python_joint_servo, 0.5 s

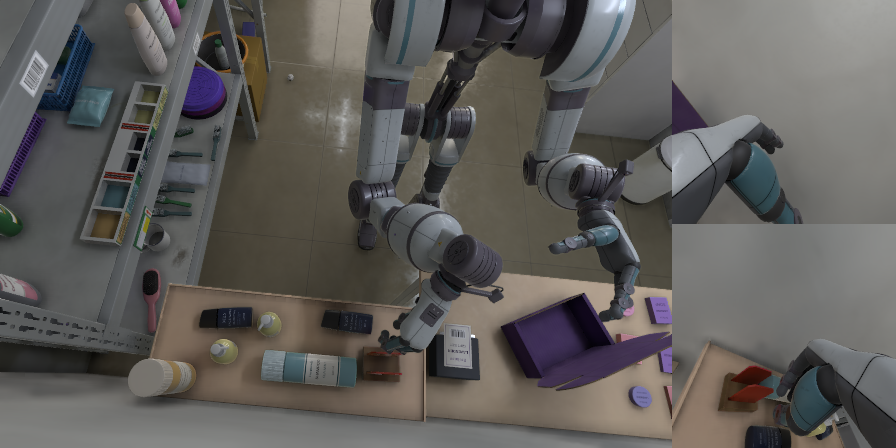R joints 37 1 -20 113 -35 -113 21, 658 -169 157, 1 -32 -95, 87 -46 17, 14, tips 22 40 153, 30 73 154, 6 75 154. L joints 14 18 -4 143 13 -51 108, 571 137 376, 61 -78 15, -79 -61 4, 119, tips 21 13 152, 30 -130 154, 6 -130 154. Torso joints 569. Base. Camera 760 -348 1045, -37 4 -93, -5 100 6
right.servo_j([0.649, 0.024, -0.353, 1.977, -0.607, -1.968, 0.359])
right.gripper.move(0.014)
right.move_thumb(0.022, 0.040, 0.153)
right.move_index(0.030, 0.073, 0.154)
right.move_middle(0.006, 0.075, 0.154)
left.servo_j([0.245, 0.310, -0.070, 2.504, 0.232, -0.899, 1.886])
left.gripper.move(0.119)
left.move_thumb(0.021, 0.013, 0.152)
left.move_index(0.030, -0.130, 0.154)
left.move_middle(0.006, -0.130, 0.154)
torso.move(0.569)
base.move(0.000, 0.000, 0.000)

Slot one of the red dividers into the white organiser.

right.servo_j([0.757, 0.053, -0.392, 1.825, -0.419, -1.891, 0.127])
right.gripper.move(0.013)
right.move_thumb(0.021, 0.041, 0.153)
right.move_index(0.030, 0.075, 0.155)
right.move_middle(0.006, 0.075, 0.155)
left.servo_j([0.248, 0.311, -0.069, 2.505, 0.233, -0.900, 1.886])
